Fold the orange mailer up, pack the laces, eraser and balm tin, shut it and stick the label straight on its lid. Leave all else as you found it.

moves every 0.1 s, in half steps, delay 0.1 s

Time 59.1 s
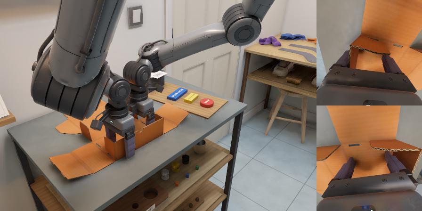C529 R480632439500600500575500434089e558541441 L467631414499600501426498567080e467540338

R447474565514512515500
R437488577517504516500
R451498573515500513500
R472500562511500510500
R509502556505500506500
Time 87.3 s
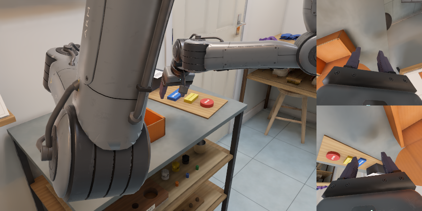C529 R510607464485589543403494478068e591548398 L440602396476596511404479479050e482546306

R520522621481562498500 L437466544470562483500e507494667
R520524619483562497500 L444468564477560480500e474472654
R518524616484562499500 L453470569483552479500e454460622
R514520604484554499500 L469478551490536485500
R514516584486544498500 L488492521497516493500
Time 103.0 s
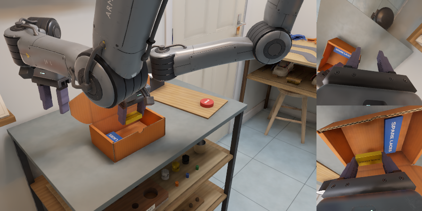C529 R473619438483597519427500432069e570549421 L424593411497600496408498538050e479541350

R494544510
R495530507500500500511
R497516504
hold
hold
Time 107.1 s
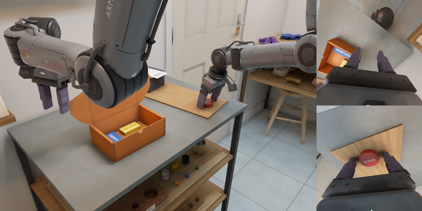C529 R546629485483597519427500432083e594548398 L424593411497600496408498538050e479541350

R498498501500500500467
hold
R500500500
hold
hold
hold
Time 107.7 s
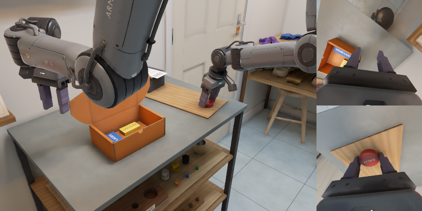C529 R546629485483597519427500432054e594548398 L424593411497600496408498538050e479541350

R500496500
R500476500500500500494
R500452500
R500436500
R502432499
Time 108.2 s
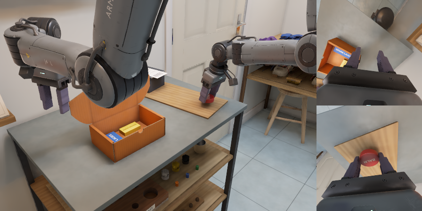C529 R546622485483597519427500432054e594547397 L424593411497600496408498538050e479541350

R500456500
R500486500
hold
hold
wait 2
R469492477
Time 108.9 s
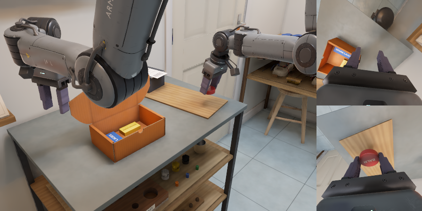C529 R546614485483597519427500432054e591547393 L424593411497600496408498538050e479541350

R440484453
R425482441
R421480438
R418480435
R415478434
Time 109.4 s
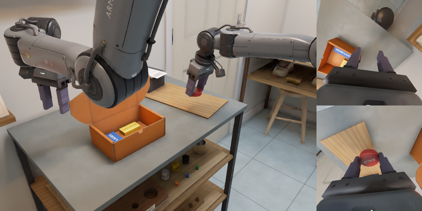C529 R529609471483597519427501432054e601546396 L424593411497600496408498538050e479541350

R415480434
R419484433
R418488431
R417492429498500501500
R418496431
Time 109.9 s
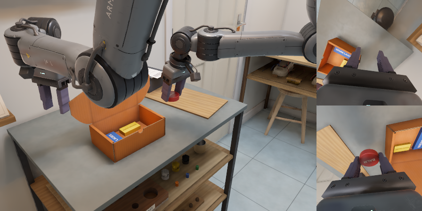C529 R506605453483597520426501432054e603547417 L424593411497600496408498538050e479541350

R420500430
R421500429
R423504433
R439524447
R459546464
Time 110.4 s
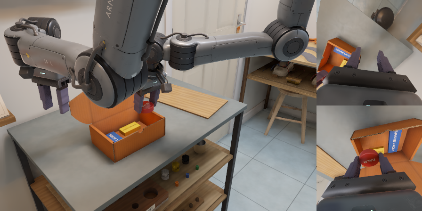C529 R483607433483597519426501432054e581549427 L423593411496600496408498538050e479541350

R482564482
R495574494
R502570499
R501558502
R501544502
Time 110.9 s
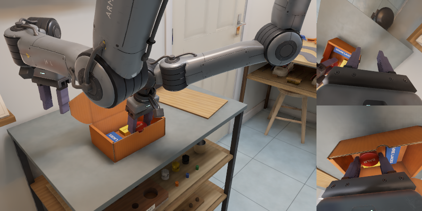C529 R480626431483597519427500432054e576549420 L424593411497600496408498538050e479541350

R500532500500500500512
R500518500
R500504500
hold
hold
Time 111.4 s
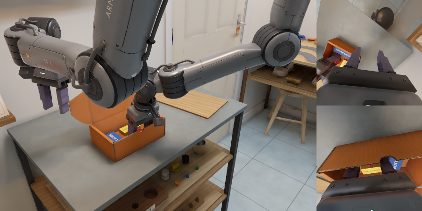C529 R480630431483597519427500432063e575549418 L424593411497600496408498538050e479541350

hold
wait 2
R500464500
R500426500
R501406502
R504402505502498499484
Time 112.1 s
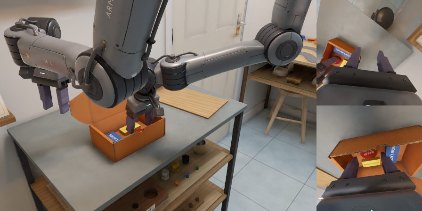C529 R480619431483597519426500432066e577549420 L424593411497600496408498538050e479541350

R519422517502490495500
R539450535503480488500
R564472554505468482500
R579482568507458479500
R588486577508454476500
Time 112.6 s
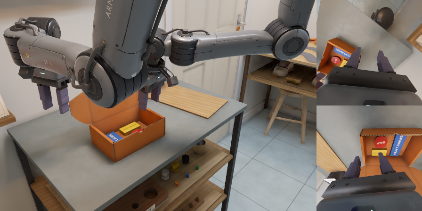C529 R491603440488597519442509419050e585548429 L424593411497600496408498538050e479541350

R585486579508452474500
R561484577504448476500
R531480574497444479500
R490474567487442482500
R460472559481442485500
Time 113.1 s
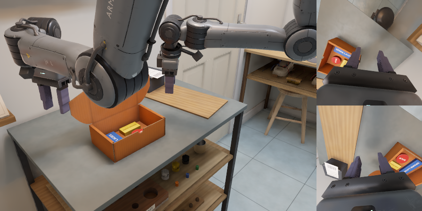C529 R506597463500599516498516401050e591549423 L424593411497600496408498538050e479541350

R445472551481446487500
R450476539482454491500
R470486521489474496500
hold
hold
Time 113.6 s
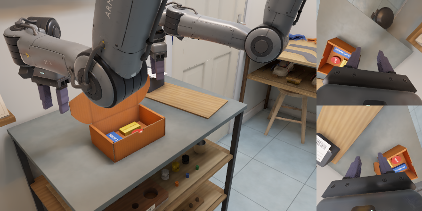C529 R496593472504600503531502405050e571549422 L423593411497600496408498538050e479541350

hold
hold
hold
L512506483513482505500
L524512466528462507500
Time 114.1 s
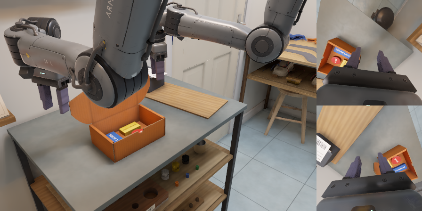C529 R496593472503600504531503405050e571549422 L424593411496600498407497536050e479541350

L534518455535452508500
L531514458536450509500
L530514457535450508500
L530514457537450507500
L531516458537450509500e512484330
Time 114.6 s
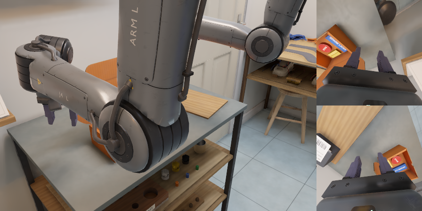C529 R496593472503600504530502405050e571549422 L432597399482595525402485487050e493549322

L531516458537452509500
L530514461535456508500
L524510466529462506500
L513506481518476505500
hold
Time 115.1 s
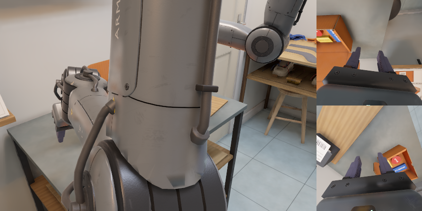C529 R496593471503600504530502405050e571549422 L440600389462583542417490445050e497542285

L498500501
hold
hold
hold
hold
hold
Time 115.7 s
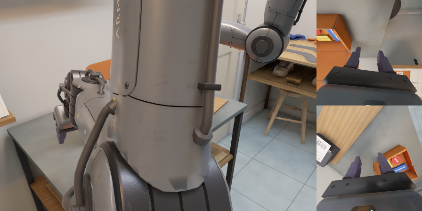C529 R496593472503600504530503405050e571549422 L440600388461582542418490443050e497542283

hold
L498502501477514498500
L495500503455528495500
L489496510448536494500
L490498511446540493500
L484494521449544491500
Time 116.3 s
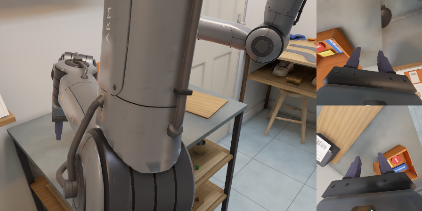C529 R496593472503600504530503405050e571549422 L439600390471593521408479468050e492545293

L474486533456548488500
L465478548467554482500
L460474559476556478500
L461474561483552479500
L466476554488544484500
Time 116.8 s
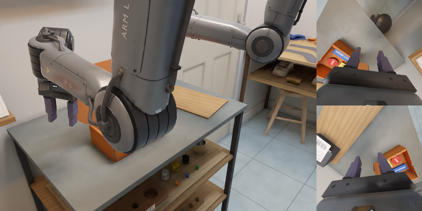C529 R496593472503600504530503405050e571549422 L429595403492600498404493527050e488547336

L481486529493526490500
L494496510
hold
hold
hold
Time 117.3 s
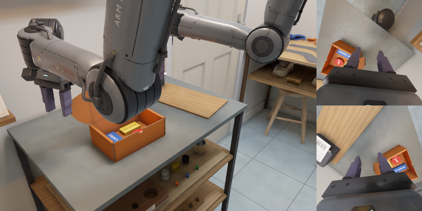C529 R496593471503600504530503405050e571549422 L427593407496600496408498538050e485544343

hold
Le502506486
hold
Le501504484
hold
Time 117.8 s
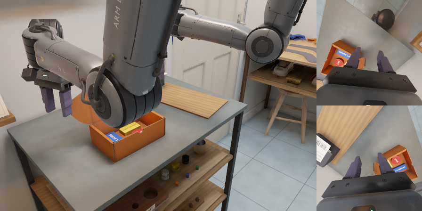C529 R496593471503600504530502405050e571549422 L427593407496600496408498538050e485545342

R496500497499500503500 L504500503504500498500e504504489
R485500487494500512500 L515500513513500494500e525506501
R475500476490500520500 L526500521522500490500e545504516
R471502472489500523500 L532500525523500489500
R469502468491500522500 L534500528520500490500
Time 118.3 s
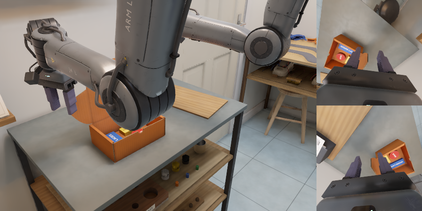C529 R492593468493600498530501405050e569549417 L430593411502600508407499538050e490546341

R466500465495500513500 L535500532513500494500
R468500471498500505500 L533500531507500497500
R481500485 L518500518
R493500495
hold
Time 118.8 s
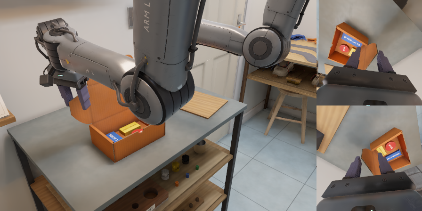C529 R485593461484599495530500405050e566548409 L438593417506598516407499538050e498546345

R501500502500500500460 L500498500500500500460
R501500502500500500460 L500498500500500500460
R500500500500500500460 L500500500500500500460
hold
R500500500500500500464
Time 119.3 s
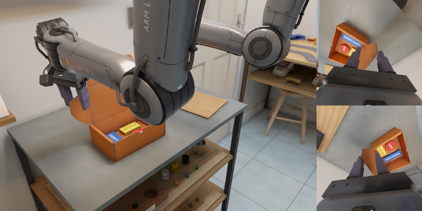C529 R485593461484599495530500405029e565548410 L438593417506598516407499538046e498546345

L500500500500500500461
hold
hold
R503500501500500500500
R503500501
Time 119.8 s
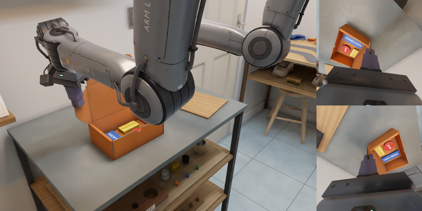C529 R485593461484598495531500405002e565548409 L438593417506598516408500538002e498546345

R503500501 L498500496
R505500496 L502500495
R507500492500504500500 L507500492500494500500
R508500489500516500500 L512500492500484500500
R506500486500526500500 L514500493500474500500
R506500484499532498500 L514500493500468500500
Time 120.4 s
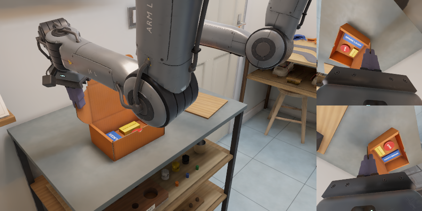C529 R486593459483598496523500403002e569549408 L440593416505598517405500531002e500547342

R503500483499534498500 L515500495500466500500
R499500485500534500500 L515500499498464501500
R499500485500536500500 L516500501500464500500
R498500483501536502500 L517502498501464502500
R498502483504534503500 L517502498504466503500
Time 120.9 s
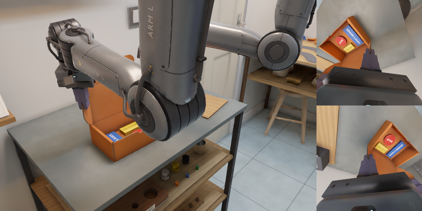C529 R487593456483598501493500400002e575550410 L443593415500598518400500500002e501548336

R498502483504534505500 L517502498504466505500
R500504482505536506500 L518504500507466505500
R500504482505536506500 L518504500507466505500
R500504482504534509500 L520504499509466505500
R498506481508532512500 L519506498512468506500
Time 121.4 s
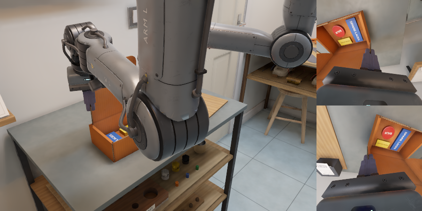C529 R487593451479597513456503410002e586550420 L448593414488597522407497463002e500550324

R499508480510530515500 L520508495515470508500
R502508481510526517500 L521510497519472511500
R503510479513524518500 L520512495519474511500e490496452
R503512479515522522500 L520514495521478512500e496496455
R506516480516520524500 L520516495522482514500
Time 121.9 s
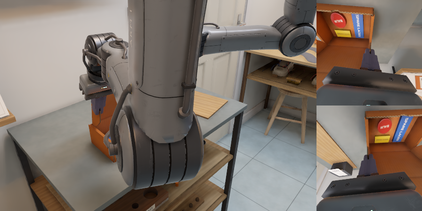C529 R488595446472592528434503425002e592546436 L452596413474592531420498439002e498549312

R506518480517516525500e469474570 L518518491525486515500
R507522483519510526500e459482544 L518520491527490518500
R510524484523504525500e460492519 L516522488526496521500
R511526486525500524500 L513524489525500524500
R507528488526500523500e493520461 L510526489525500524500
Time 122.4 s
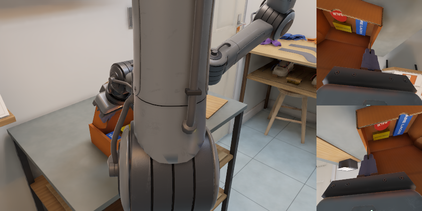C529 R491601442456576548424498435002e584540453 L457601411455576547429502430002e501547299

R508528489526498523500e506526444 L510528489525500524500
R506526490526498521500e514524442 L508526489522502523500
R505524493524498517500e514520442 L505522493519502522500
R505520496519496513500e513514449 L503518496515502517500
R503514496515496508500e510510462 L504512498511502513500
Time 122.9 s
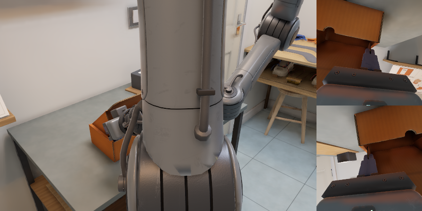C529 R493608439441549564426498433002e586546437 L459608407440549563428501431002e504546294

R501508497509498505500 L502506499
L500500500501502502500
R497500499500500500500
hold
L501500502500500500517
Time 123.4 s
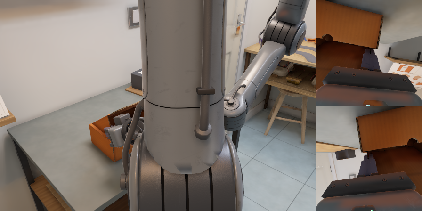C529 R494609439439544566427500432002e587547434 L459609407439544566427500432002e504546294

hold
hold
hold
hold
hold
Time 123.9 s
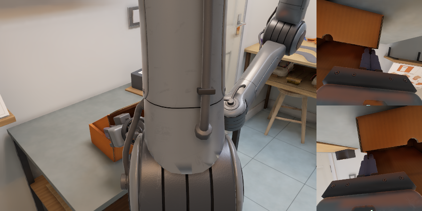C529 R493609439439544566427500432002e586547434 L460609407439544566427500432013e504546294

L501500497
L515488480499500498500
L531474458
L519470451493502490500e490478443
L488474457489504481500e463476442
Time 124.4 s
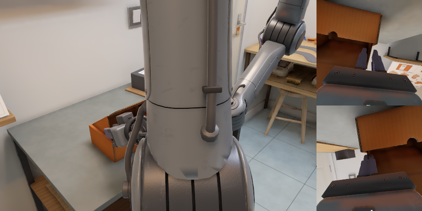C529 R493609439439544566427500432002e586547434 L463606403439545566427500432019e506544289

L461476465484504476500e447474450
L453480472482506471540
L455482484481506469540
R500500500 L455486495481506469540
L462488509482508471540
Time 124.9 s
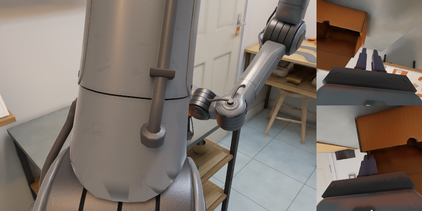C529 R493609439439544566427500432002e586547434 L455600394456567560425508435019e491537277

L464490517482508471540e445504529
L469492524482506471540e440510551
L472494529483504473540e436512571
L473494531483506473531e444516591
L472494534482506471500e454520613
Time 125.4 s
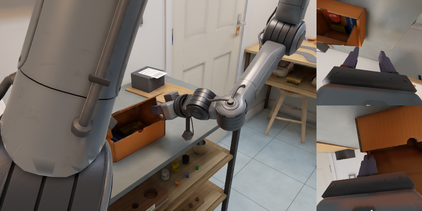C529 R493609439439544566427500432002e587547434 L445597399479585548425517437059e475538287

L476496538481506469500e457514627
L489498545482506467500e442496628
L505500553482506467500e428474619
L526506559481508469500e436462611
L546514562483506473500e451462601
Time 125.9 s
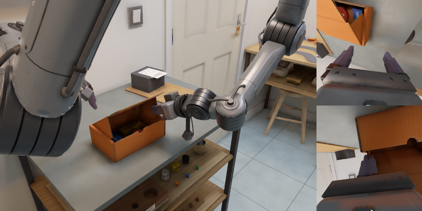C529 R493609439439544566427500432002e587547434 L440596410507594533427528437089e460538318

L559526563485504478500e468466586
L556538551490504485500e480472565
L538548533e494486538
L519548515499500498500
L510534506
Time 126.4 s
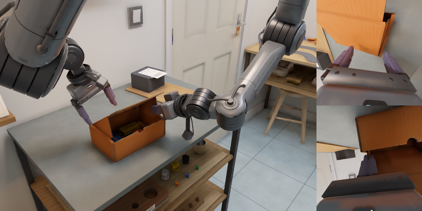C529 R493609439439544566427500432002e587547434 L453605425525594522430533437089e452530338

R500500500500500500517 L504520503
L500512500
L499512498
L499516498
L501520497
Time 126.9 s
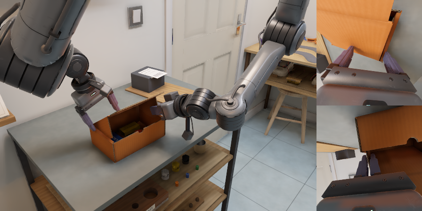C529 R493609439439544566427500432019e586547434 L454610426525594522430533436088e453531340

hold
R509494491
R531480472503496501500e540502481
R548470466507486501500e573496485
R550468485516468501500e594480519
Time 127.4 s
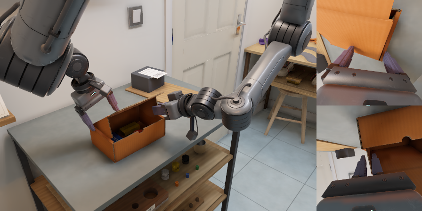C529 R499606434436543564430502428019e595547432 L454610426524595522430532436088e453531340

R544466508527452505500e599462554
R539468517531442505500e585446585
R533472513531438505511e558438603
R520476508531436505500e532436602
R510480502531436505500e514436593
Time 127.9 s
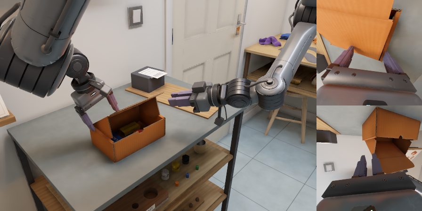C529 R508598436410527535470521407019e613536448 L454610426524595522430532436088e453531340

R504482500531436505500
R502484499531436505500
R501484497533436504500
R501486497533436504500
R499486498531436505500
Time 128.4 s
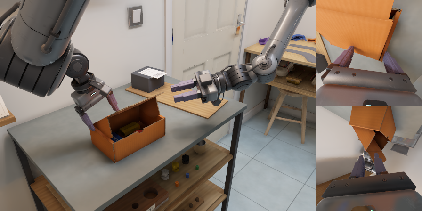C529 R508593435403520484524549416030e614520471 L454610426524595522430532436088e453531340

R499484498531438505500
R499484498533438504500
R496486497527438509500e448458545
R489488496509442524500e430494525
R483492493493448537500
